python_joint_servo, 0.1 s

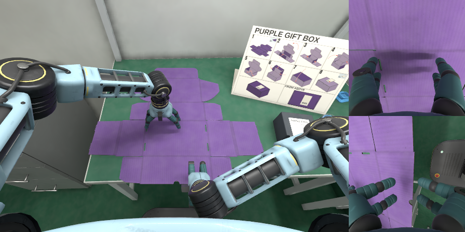R joints 58 29 -119 132 -162 91 117, 248 -71 25, 40 0 -92, -92 0 -40, 37, tips 19 -27 111, 19 26 111, -19 27 111, -19 -27 111. L joints 83 15 -115 77 -91 62 -26, 476 51 39, 1 -1 -100, -1 -100 1, 112, tips 18 66 131, 19 -66 131, -19 -66 131, -19 66 131. Torso joints 755. Base. Head 0 57. Camera 111 4 643, 55 0 -84, 0 -100 0
right.servo_j([1.016, 0.511, -2.082, 2.304, -2.828, 1.580, 2.040])
right.gripper.move(0.037)
right.move_thumb(0.019, -0.027, 0.111)
right.move_index(0.019, 0.026, 0.111)
right.move_middle(-0.019, 0.027, 0.111)
right.move_ring(-0.019, -0.027, 0.111)
left.servo_j([1.445, 0.256, -2.003, 1.344, -1.590, 1.086, -0.461])
left.gripper.move(0.112)
left.move_thumb(0.018, 0.066, 0.131)
left.move_index(0.019, -0.066, 0.131)
left.move_middle(-0.019, -0.066, 0.131)
left.move_ring(-0.019, 0.066, 0.131)
torso.move(0.755)
base.move(0.000, 0.000, 0.000)
head.move(0.002, 0.996)

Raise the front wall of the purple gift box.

right.servo_j([1.017, 0.514, -2.080, 2.303, -2.826, 1.575, 2.038])
right.move_thumb(0.019, -0.026, 0.112)
right.move_index(0.019, 0.027, 0.111)
right.move_middle(-0.019, 0.027, 0.112)
right.move_ring(-0.019, -0.027, 0.112)
left.servo_j([1.443, 0.253, -2.002, 1.338, -1.588, 1.087, -0.465])
left.move_thumb(0.019, 0.067, 0.131)
base.move(-0.001, 0.001, 0.000)
